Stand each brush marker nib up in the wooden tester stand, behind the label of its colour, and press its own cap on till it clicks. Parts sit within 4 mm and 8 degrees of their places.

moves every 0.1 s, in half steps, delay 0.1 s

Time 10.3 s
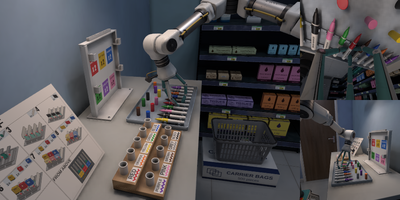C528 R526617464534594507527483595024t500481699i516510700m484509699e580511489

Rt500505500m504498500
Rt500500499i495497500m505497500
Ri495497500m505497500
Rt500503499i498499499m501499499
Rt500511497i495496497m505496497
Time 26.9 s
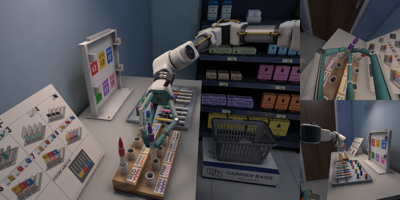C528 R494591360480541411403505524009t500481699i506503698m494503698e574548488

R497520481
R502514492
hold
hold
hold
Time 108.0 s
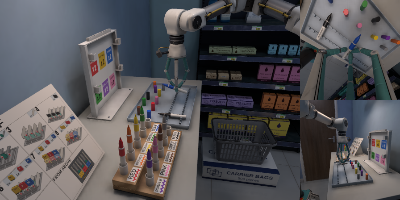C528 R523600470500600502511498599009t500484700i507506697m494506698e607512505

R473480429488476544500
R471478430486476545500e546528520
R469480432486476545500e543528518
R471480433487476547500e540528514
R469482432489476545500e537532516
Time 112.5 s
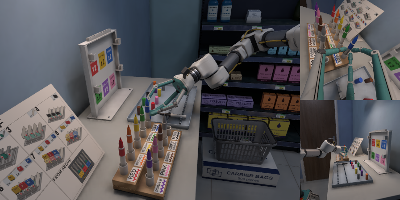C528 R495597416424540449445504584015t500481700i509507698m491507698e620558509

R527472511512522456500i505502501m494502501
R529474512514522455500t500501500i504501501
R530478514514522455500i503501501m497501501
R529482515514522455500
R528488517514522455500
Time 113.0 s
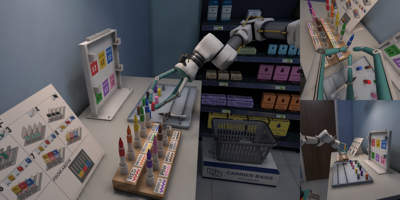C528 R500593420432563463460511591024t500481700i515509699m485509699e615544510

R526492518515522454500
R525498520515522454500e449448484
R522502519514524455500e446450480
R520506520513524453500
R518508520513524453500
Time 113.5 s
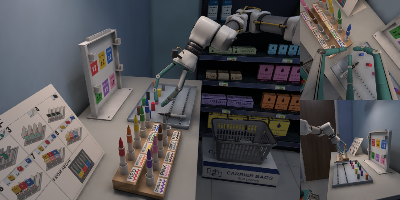C528 R506594425450584479478511597025t500481700i516510699m484510699e605534507

R518510520514524455500
R518510520514524455500
R518510520514524455500
R516510521514522455500
R516512521514522455500
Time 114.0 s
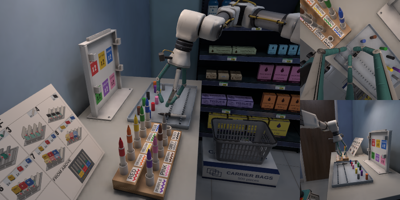C528 R511597431476597493498507600025t500481700i516510699m484510699e593527501

R516514521514522455500
R516514521514524455500
R514516522512524456500e446488459
R513518520513524458500
R512522518513522458500
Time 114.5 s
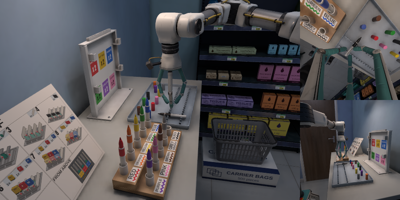C528 R516601436507600503515496599025t500481700i516510699m484509699e581524493

R509528513512520461500
R505534508510516467500
R502538503
R503536501503504491500
R502524499
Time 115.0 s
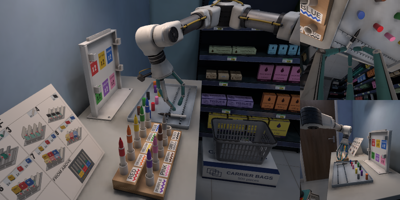C528 R519607440533594507525484596025t500481700i516510699m484509699e572525485

R502512499
hold
hold
hold
R502510499
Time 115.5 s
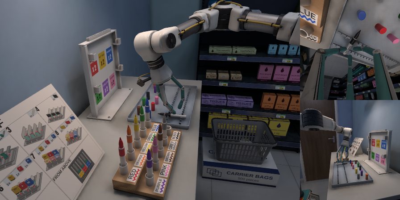C528 R519610440534594508525483595025t500481700i516510699m484509699e571527484

R501522502500502500500
R501534502
R501534502
R502524499
hold
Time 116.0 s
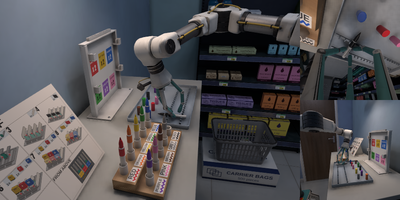C528 R519615441534594507526483595025t500481700i516510699m484509699e571530484

R501504497
hold
hold
hold
Rt500505500i496497500m504498500
hold
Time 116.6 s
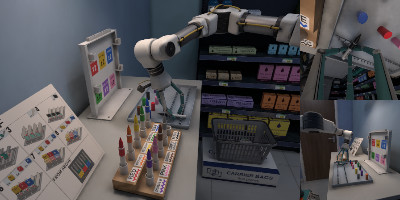C528 R519617440534594507526483595025t500481700i516510699m484509699e570531484

Rt500501500i496497500m504498500
Ri500499500m504497500
Rm504497500
Rt500503499i498499499m501499499
Rt500508498i491495497m505496498
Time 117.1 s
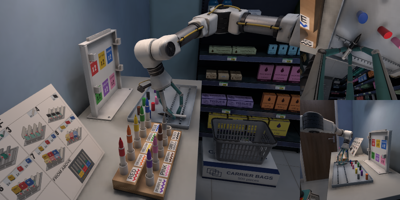C528 R519617440534594507526483595018t500482700i514508700m489507700e570531484

Rt500513496i485491495m512493495
Rt500516495i484489493m517490493
Ri488489494m514490493
R502492499t500517494i492489495m508489495
R502480499t500515495i493488496m507489496
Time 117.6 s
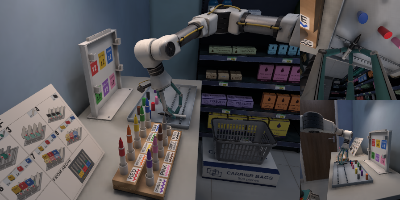C528 R519617440534594507526483595008t500484699i505506698m495506697e570531484

R503470498499496503500
R503464498494490509500
R505464497489482517500t500516495i494487496m506488497
R505462497482476524500
R507462496478472529500m505488497
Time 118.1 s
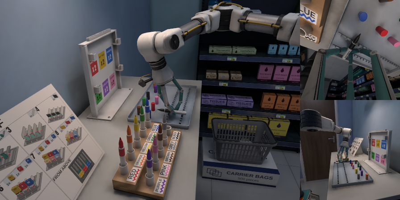C528 R519611440529596506521488597008t500484700i506506698m495505698e573529487

R506462494476468530500e565492551
R505464489478468531500i495487496m504488496
R503466486476466533500
R501470483475466531500
R500474481475466531500t500517494i496487496m502488497
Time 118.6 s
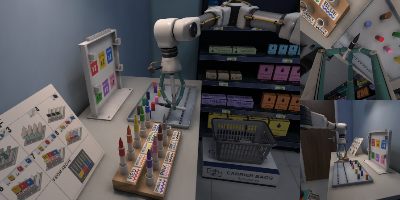C528 R518605438507600494499506600008t500483700i506505698m495505698e585527497

R498478479475468531500
R499480477476468533500
R498482475476468533500
R497482473476468533500
R497486473475468531500
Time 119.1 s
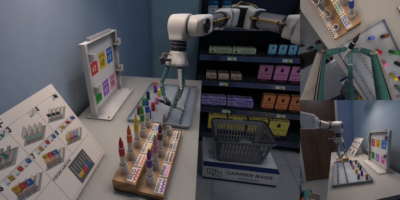C528 R517601433489597477474520594008t500483700i507504698m495504698e597530504

R495486474476466533500
R495486474476466533500
R495486474476466533500
R495488474475468531500
R494488476475468531500t500518493i497488497m502488497
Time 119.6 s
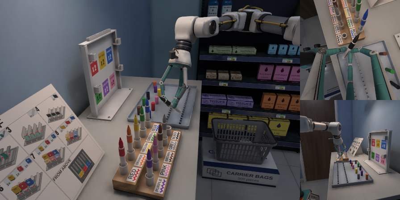C528 R515598427477587457448526581008t500483700i507504698m495504698e607535508

R492488474476468533500
R492488474476468533500
R492488474476468533500e519516504
R491490475476468533500
R491490475476466533500
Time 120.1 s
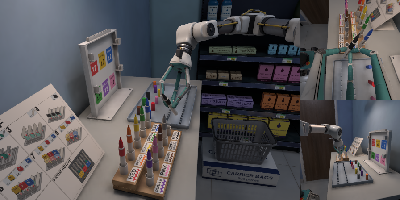C528 R513595421471572437426524562008t500483699i507504698m495504698e614539510

R490490473476466533500
R490488473476466533500
R489488472476468533500
R490490473476468533500
R489490472476466533500
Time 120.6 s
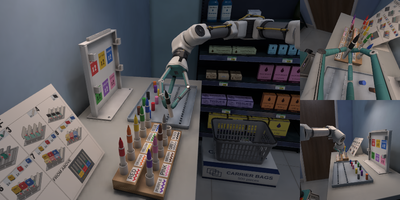C528 R510592415474554420409515540008t500483699i507504698m495504698e613544510

R490496473478468531500
R491504475482472526500
R494514480486480519500
R497522485
R499520491
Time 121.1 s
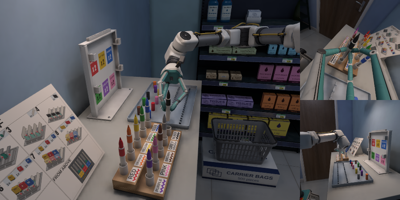C528 R509592409482538409402501520008t500483699i507504698m495504698e608553507

R502514496499498503500
hold
hold
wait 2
R501506494499500496500
R502514492497500492500
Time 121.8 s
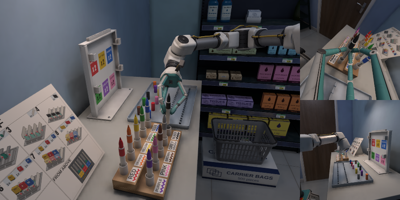C528 R509594409483537409402500519008t500483699i507504698m495504698e607556506

R502524492497500492500
R501530494498500494500
R501534497e495510496
R502536499
R502534499
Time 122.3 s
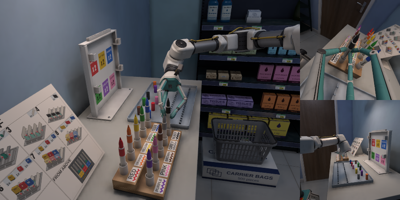C528 R509599408484536408402504519008t500483699i507504698m495504698e606558505

R502528499
R502518496
hold
R501502497
hold
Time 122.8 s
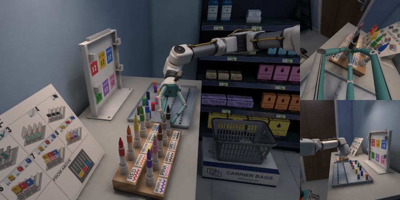C528 R509605408484536408402505519008t500483699i507504698m495504698e605559504

hold
hold
R503496501t500510497i498494499m501494499
R502494503t500499500i500500501m500500501
R504490509i501500500m499500500
R504484514t500499500i502501500m498501500
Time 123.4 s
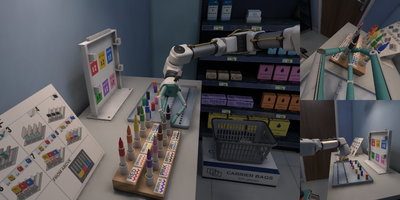C528 R509605409484536408402505519011t500481699i507505699m495505698e605559505

R507476522508504497500t500499499i502501499
R509470528516508492500t500498500i503501500m497501500
R509466532527512487500t500492500i511506500m488506500
R508464533537516483500t500492501i513506501m486507501
R503464534540518481500t500495500
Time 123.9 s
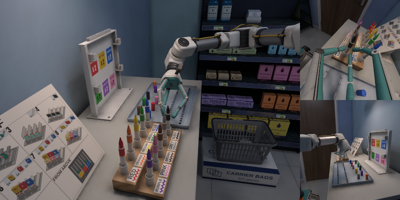C528 R510601414482545413403507523026t500475699i515509698m487509698e608555507

R499466534542520480500t500501500i505502501m494503501
R491472534542520480500t500502500e489444502
R481478534543520479500t500501500i501501500
R475486531543518479500
R470492527543518479500
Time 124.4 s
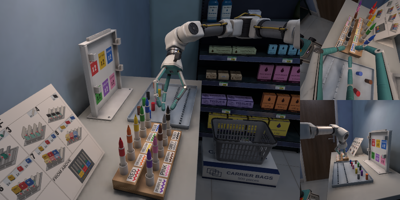C528 R508597423480571432408511538039t500474699i522513699m478513699e608543508

R467496526545518480500
R466496525545520480500
R466496525545520480500
R466496525545520480500
R463496524543520481500e425460456
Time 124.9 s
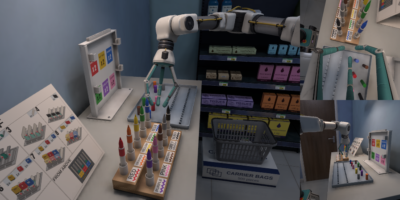C528 R502598431485590459416510553039t500474699i522513699m478513699e596535503

R463498524542518480500
R463502524542518480500
R467506522542518480500
R472518519540516484500
R480528513533514485500
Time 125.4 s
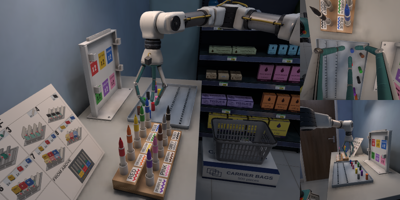C528 R495600438495599487425505566039t500474699i522513699m478513699e580528493

R488534508523510492500
R495536503
R500526500504502499500
R502514499
R501504497
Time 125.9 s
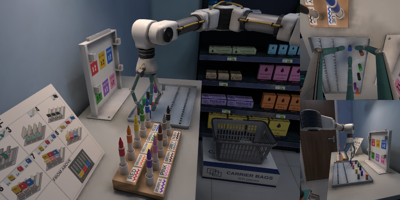C528 R493606440500600500429500570039t500474699i522513699m478513699e573528486

hold
hold
hold
R502520499t500505500i496497500m504497500
R502538499t500511500i491495500m509494500e497516499
R502542499t500512500i490494500m510494500
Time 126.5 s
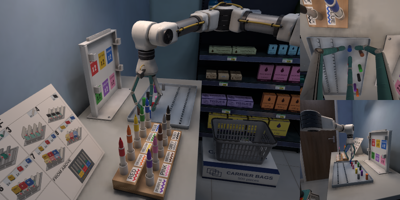C528 R493608440500600500428500570034t500477699i521512699m480512699e573529486

R500530500t500503499i496498499m504498499
R501514497t500510497i487493496m512493496
Rt500500501i500500501m500500501
Rt500508498i491495497m509495497
Rt500515494i482489492m519489492
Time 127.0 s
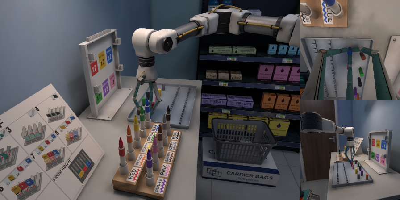C528 R493613440500600500428500570014t500486699i511507699m488507699e572531486

Rt500519492i477486489m524486489
Rt500516494i480488491m521487490
R502488499t500517494i477487490m523485489
R502468499i476487489m524485488
R502440492i476488489
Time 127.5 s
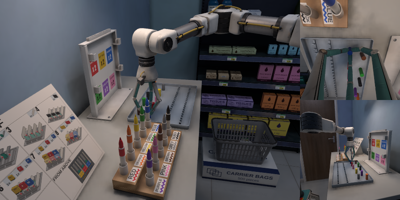C528 R493613440500600500428500570011t500489698i510505698m490507698e572531486

R501412480i477488490
R500394464m523485489e488452482
R501388447e482446473
R502386437e478444467
R502388430e478444462
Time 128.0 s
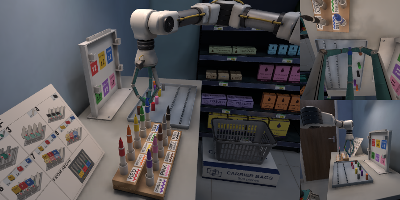C528 R492595435500600500428500570010t500489698i510506698m489506698e571524484

R501388428t500516494i478489490m523486489
R501388428
R501388425
R501388425
R501420432i477489489m524485488
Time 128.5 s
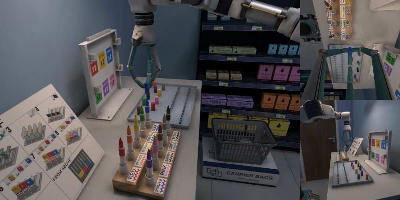C528 R492573421500600500428500570011t500488698i510506698m489506698e567512476

R502472444
R502516463t500517494i478486489
R501536480
R502530492m525485488
hold
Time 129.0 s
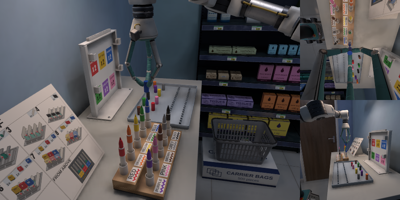C528 R492570412500600500428500570010t500488698i509507698m489506698e563509470

hold
Ri479486490m525486488
hold
R502498496
R502500496e499498498
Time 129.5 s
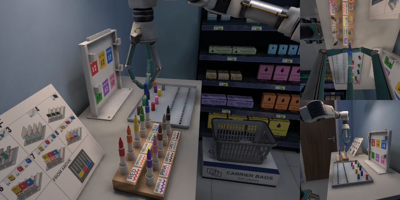C528 R492572412500600500428500570010t500488698i509507698m490507698e563511470

R502504496e499498498
R502512496t500516494i480486490m523486489
R502526496
R502540496
R501546497t500517494i479486490m524485488
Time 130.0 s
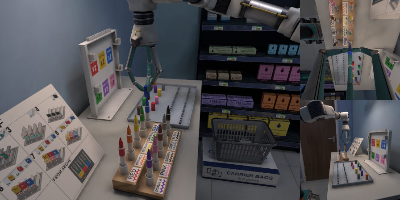C528 R492574412500600500428500570010t500488698i509506698m490507698e563511470

R501546497
R502540499
R503536498
R503524498
hold
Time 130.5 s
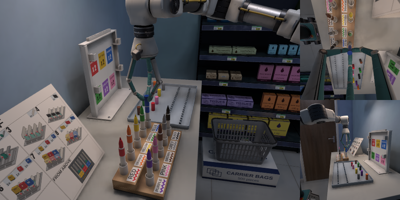C528 R492583412500600500428500570010t500488698i509506698m490506698e562515472

Ri478486489
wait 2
Rt500518493i478485489m524485488
hold
R502508499t500509497i488493495m512492495
R502504499t500501500i499500500m500500501
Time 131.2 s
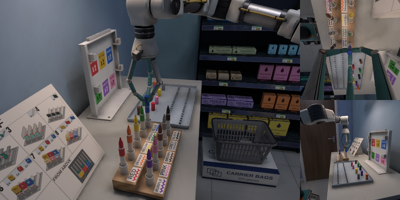C528 R492583412499600500429500570010t500487698i510506698m490506697e562516472

R502500499t500499500i500501500m499501500
R502492499t500499500i501501500m499501500
R502476499t500498500i501501500m499501500
R502454499t500498500i502501500m498501500
R502448518t500490501i509504501m491504501e509476503
R501460549500502500500t500490501i510505501m491505501e520482520
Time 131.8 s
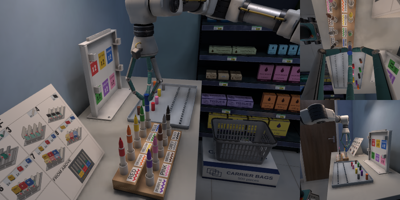C528 R492581412500600500429500570016t500485698i512508698m488508698e563515471

R502486583i508504501m492504501
R500512605500504500500
R500530613t500499500
R499540615i501500500
R499542615502502499500
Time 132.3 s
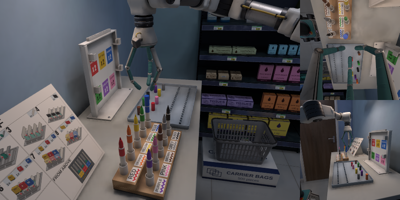C528 R492578428500600499430500571037t500475699i521513699m478513699e568514479

R500542617502504499500e536526544
R500542617
R500542617
R500542617501502502500
R500542617501504502500
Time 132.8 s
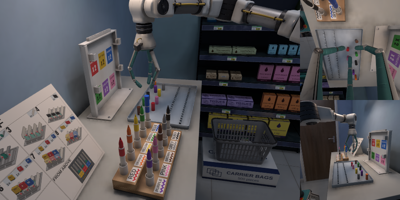C528 R491587452501600500431501572038t500474699i522513699m478513699e576520488

R500542617e528526527
R500542617e521522522
R499546608500502500500
R500556591
R500560565
